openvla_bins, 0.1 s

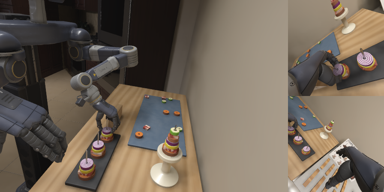R -230 107 345, -13 90 42, 98 4 21, 96, tips 15 -12 123, 21 106 124, 4 106 125, -13 107 122, -28 104 102. L -165 148 768, -12 90 42, -99 -11 -6, 35, tips 15 -20 124, 24 -70 126, 6 -70 125, -10 -42 58, -22 -41 52. Base. Camera 542, 12 -90 -42

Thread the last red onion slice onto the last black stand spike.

128 128 128 128 128 128 255 128 128 128 128 128 128 128 128 128 128 128 128 128 128 128 128 128 128 128 128 128 91 128 130 128 128 126 128 128 126 128 128 128 127 128 128 128 128 128 128
